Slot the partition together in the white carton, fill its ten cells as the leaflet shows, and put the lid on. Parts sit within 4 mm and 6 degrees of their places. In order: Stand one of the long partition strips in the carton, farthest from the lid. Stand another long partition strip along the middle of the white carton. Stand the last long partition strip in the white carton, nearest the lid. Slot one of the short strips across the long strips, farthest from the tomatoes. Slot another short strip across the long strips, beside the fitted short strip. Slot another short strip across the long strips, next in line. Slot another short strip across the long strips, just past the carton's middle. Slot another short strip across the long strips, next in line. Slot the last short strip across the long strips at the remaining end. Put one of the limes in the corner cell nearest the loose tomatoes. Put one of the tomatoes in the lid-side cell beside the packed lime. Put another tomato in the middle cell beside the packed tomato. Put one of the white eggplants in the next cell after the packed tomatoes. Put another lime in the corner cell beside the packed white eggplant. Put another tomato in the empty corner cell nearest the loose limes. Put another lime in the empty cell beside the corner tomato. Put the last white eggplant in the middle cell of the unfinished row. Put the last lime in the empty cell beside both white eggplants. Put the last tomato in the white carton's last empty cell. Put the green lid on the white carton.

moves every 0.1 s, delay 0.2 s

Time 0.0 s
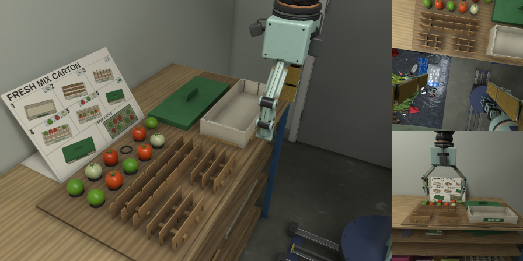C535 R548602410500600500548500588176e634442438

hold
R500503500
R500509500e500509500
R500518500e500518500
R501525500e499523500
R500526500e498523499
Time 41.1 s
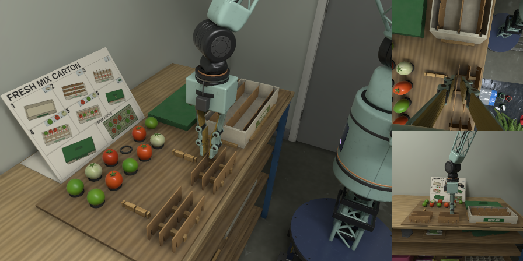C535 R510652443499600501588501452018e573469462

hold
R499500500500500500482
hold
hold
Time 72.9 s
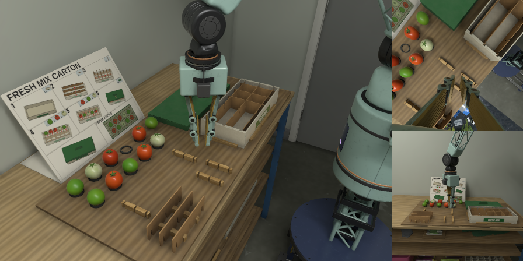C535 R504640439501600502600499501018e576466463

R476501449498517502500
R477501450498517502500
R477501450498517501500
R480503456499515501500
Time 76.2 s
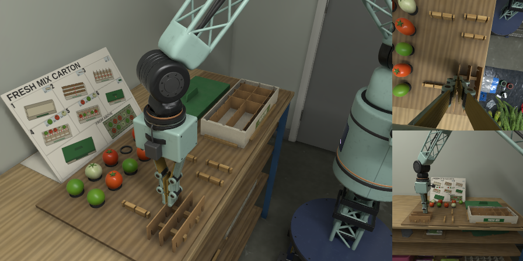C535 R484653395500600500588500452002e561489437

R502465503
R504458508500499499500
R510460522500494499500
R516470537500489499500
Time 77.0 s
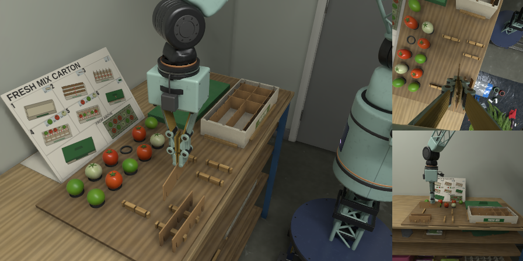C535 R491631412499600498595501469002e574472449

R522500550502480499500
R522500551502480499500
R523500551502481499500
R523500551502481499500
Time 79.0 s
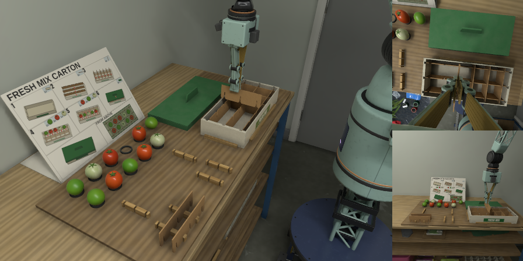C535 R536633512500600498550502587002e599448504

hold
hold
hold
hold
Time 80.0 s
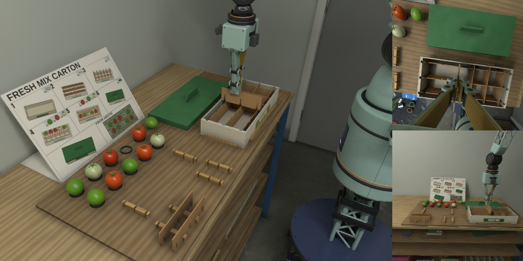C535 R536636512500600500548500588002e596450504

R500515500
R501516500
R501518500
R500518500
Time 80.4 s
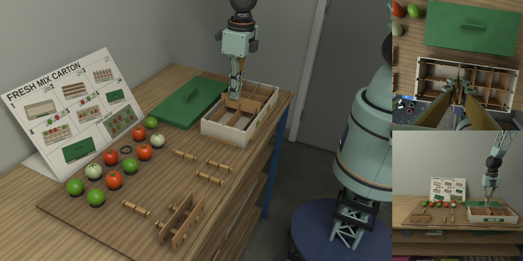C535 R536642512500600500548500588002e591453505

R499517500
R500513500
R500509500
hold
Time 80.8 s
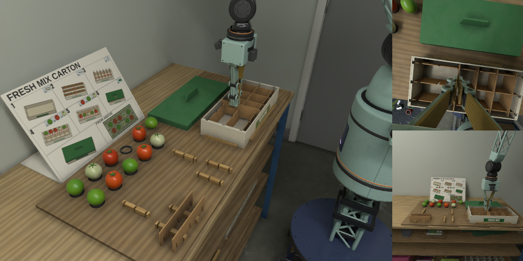C535 R536649512500600499548500588002e584457506

hold
hold
hold
R500500500500500500510
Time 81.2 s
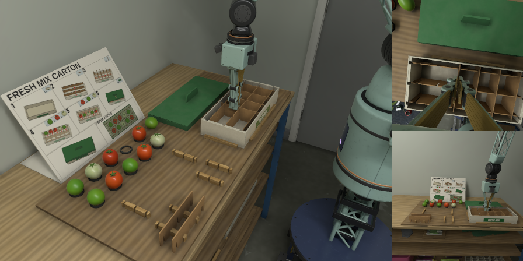C535 R536652512500600500548501588002e582458507

R500500500500500500506
hold
hold
hold
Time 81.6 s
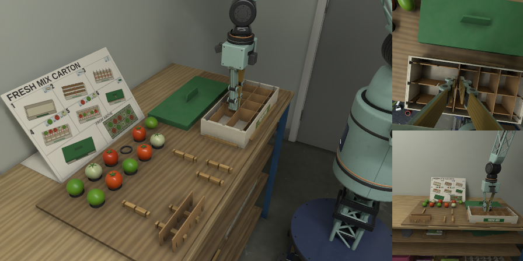C535 R536652512500600500548501588016e582458506

hold
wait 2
R500492500
R499483498500500500506
R497475489500502500500
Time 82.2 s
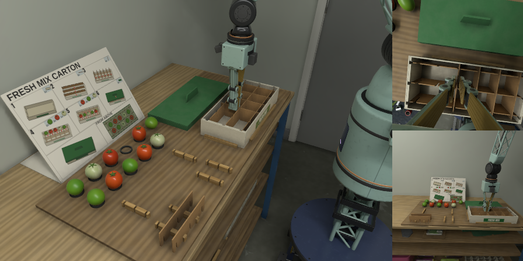C535 R536652512500600500548501588012e582458506

R492475479500505500500
R487482466500511499500
R483491456500516499500
R481498450500519499500
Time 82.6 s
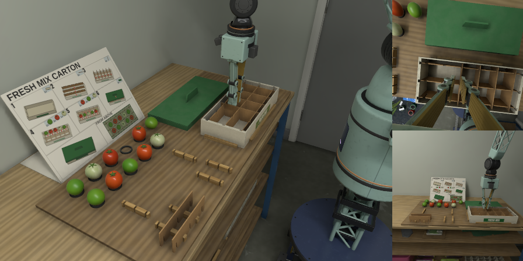C535 R535643508499600500551501586018e590453503

R482500450499519500500
R482501450498519501500
R482501449498519501500
R482500450498519500500
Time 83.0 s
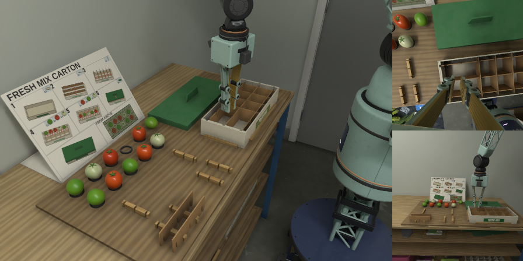C535 R527640488500600502572499570018e588454490

R481501450498519500500
R481501450498519501500
R482501449498519501500
R482501450497519501500
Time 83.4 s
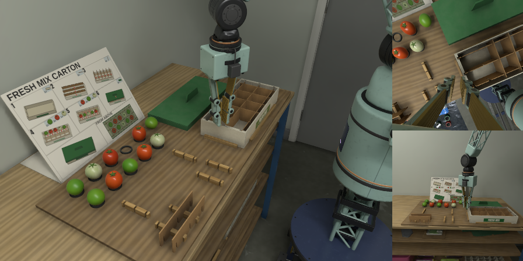C535 R520640467501600502588498547018e584458478

R481501450497519501500
R482500450498519501500
R481501449498519501500
R481501449498519501500
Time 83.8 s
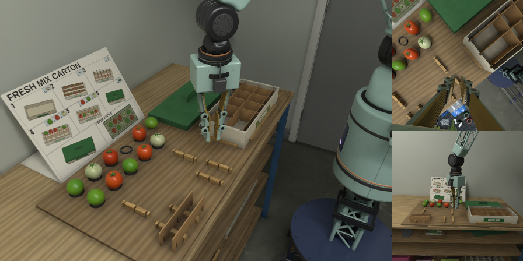C535 R512640446501600502598499520018e580462466

R481501450498519501500
R482501450498519501500
R482501450498519501500
R481501450498519501500
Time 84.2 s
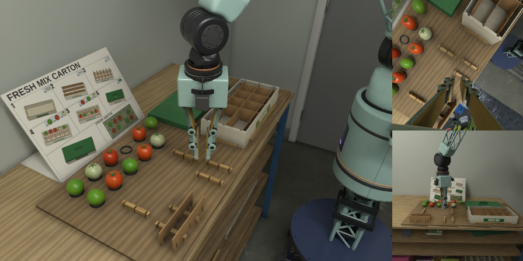C535 R504640424501600502600500491018e576468454

R481502451498519501500
R483503455498517501500
R486505461498513501500
R490507473498508501500
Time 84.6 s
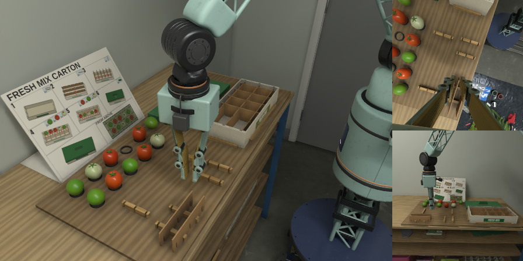C535 R496640403501600502593500463018e572476443

R494509486
R498506496
hold
hold
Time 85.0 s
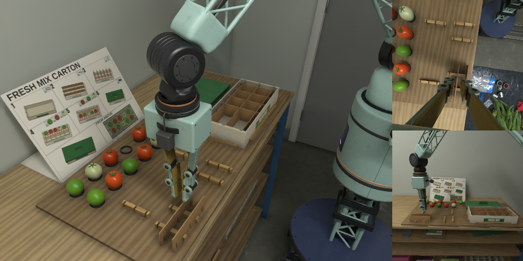C535 R492643391501600501587499451018e569482435

hold
hold
hold
hold
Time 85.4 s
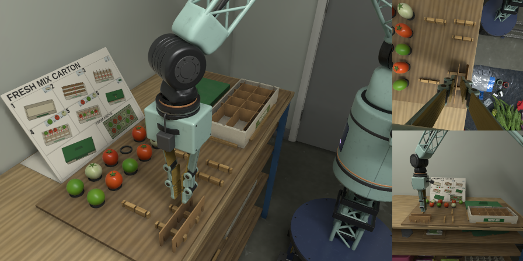C535 R492643391500600500587500452018e569482436

R500504500
R500508500
R500513500
R500516501
R500516501500500501500
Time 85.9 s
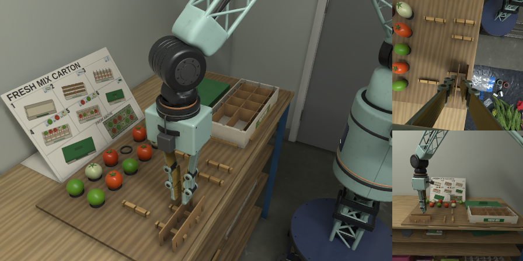C535 R492645391501600500588499452018e568483436

R500513500
R500509499
R500506500
hold
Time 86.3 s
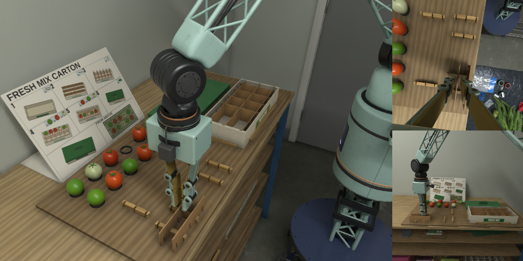C535 R492651391500600500588500452018e566486434

R500500500
R500500500500500500482
hold
hold
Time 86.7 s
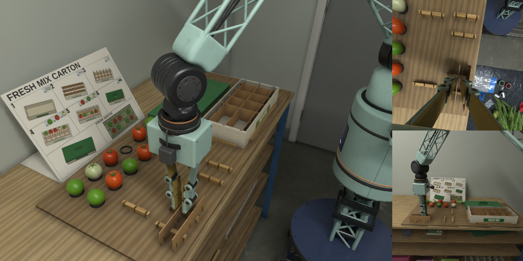C535 R492653391500600500588500452018e565486434

hold
hold
hold
hold
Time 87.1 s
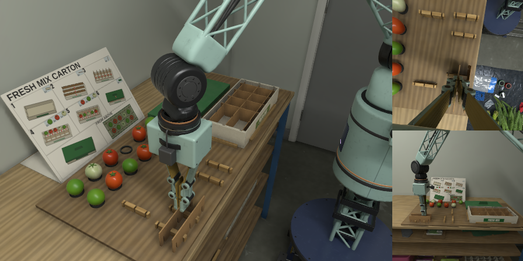C535 R492653391500600500588500452002e565486434

hold
R500491500
R500481500
R502466503
R503458508500499500500
R507460521501494499500
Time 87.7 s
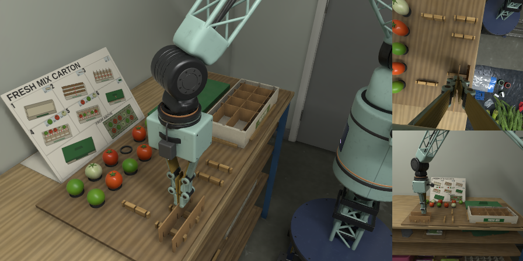C535 R492647391500600500588500452002e567484435

R511471533501489499500
R513484541501485499500
R515490545501482499500
R515496546501481498500
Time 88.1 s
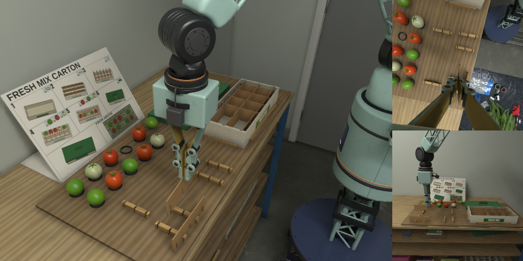C535 R495633401499600500592501462002e575473443

R516498546501481498500
R516499546502480499500
R516500546502480499500
R516501545502481499500
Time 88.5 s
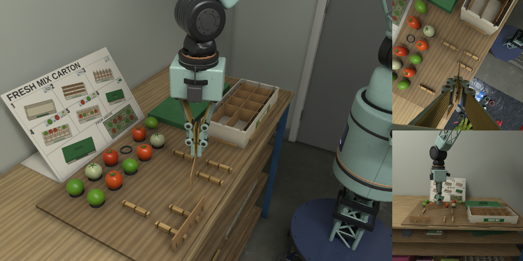C535 R502631421499600499599501489002e580465455

R515500546502481499500
R516500546502481499500
R515500546502481499500
R515500546502481499500
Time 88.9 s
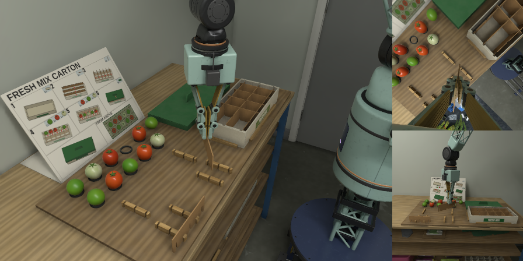C535 R509630440499600499598501519002e585460465

R515500546502480499500
R516500546502480499500
R516501546502481499500
R515500546502481500500
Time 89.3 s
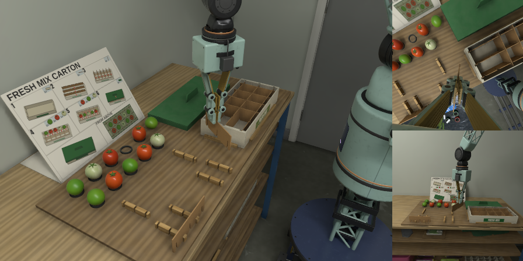C535 R515630460499600499589501546002e589455476

R515500546502481500500
R516500546502481499500
R515501545502481499500
R515503543502482499500
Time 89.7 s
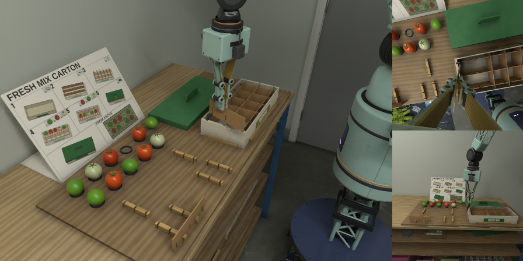C535 R522630479499600499572502569002e593452486

R513506538502484499500
R508509526502488499500
R503511512502493499500
R501508503
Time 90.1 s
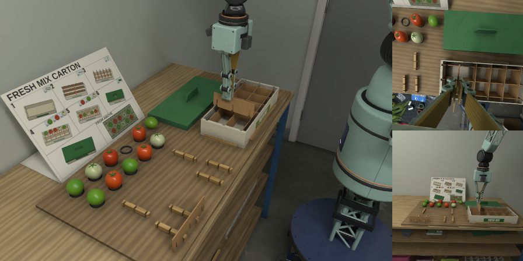C535 R528632496499600498552502585002e595450496

R500503500502499500500
R500500500
hold
hold
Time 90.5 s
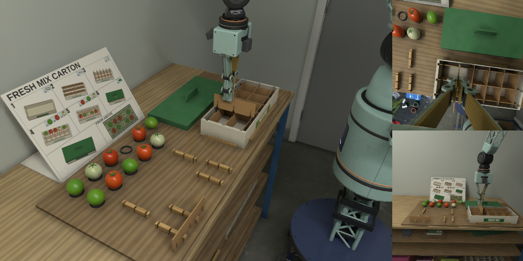C535 R528634498500600500548500588002e593451497

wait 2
R500504501
R500508501
R499511500
R500511500
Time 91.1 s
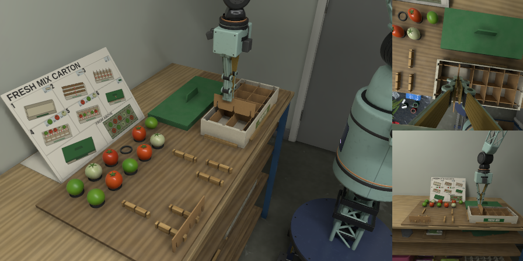C535 R529635498500600500548500588002e593451497

R500513500
R500515500
R500517500
R501517500
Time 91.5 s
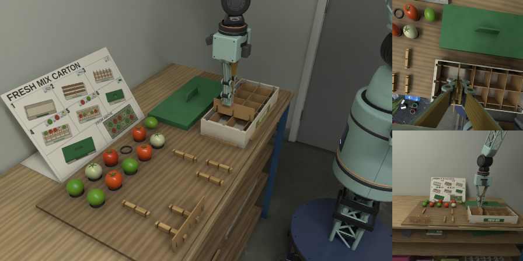C535 R528640498500600500548500588002e588454497

R500518500
R500517500
R500513500
R500509500
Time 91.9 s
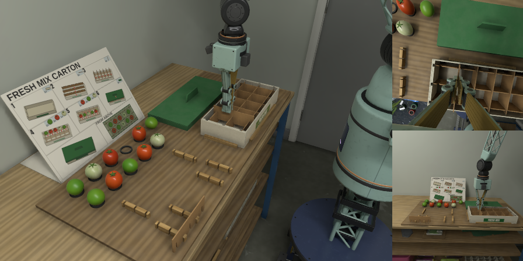C535 R528648498500600500548500588002e582458497

hold
hold
hold
hold
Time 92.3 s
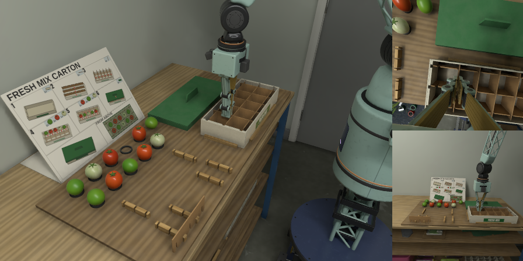C535 R528652498500600500548500588002e578460497

R500500500500500500510
R500500500500500500506
hold
hold
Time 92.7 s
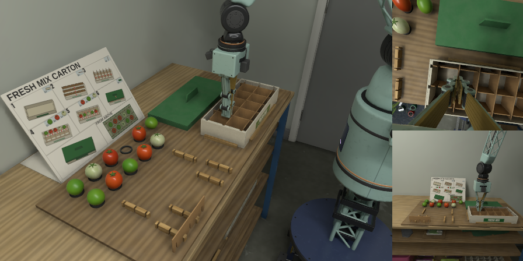C535 R528652498500600500548500588005e578460497

hold
hold
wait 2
R500492500
R500483498500500500506
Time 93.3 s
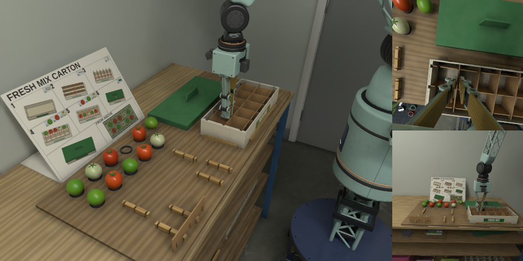C535 R528652498500600500548500588012e578460497

R498476490500502500500
R495475480500505500500
R491482468500511500500
R490490459500516500500
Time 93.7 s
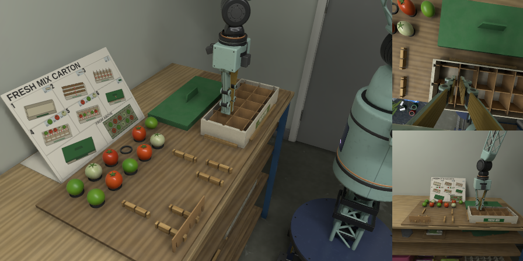C535 R528646497500600500549500587018e584457496

R488498454499518499500
R488499454499519500500
R488501455498519500500
R488501454498519500500
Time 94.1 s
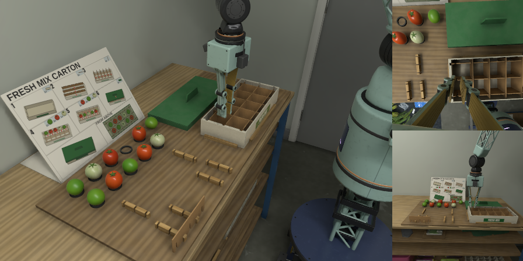C535 R524640481500600501566499575018e586455486

R488501455498519500500
R489501454498519501500
R489501454498519501500
R489500454498519500500
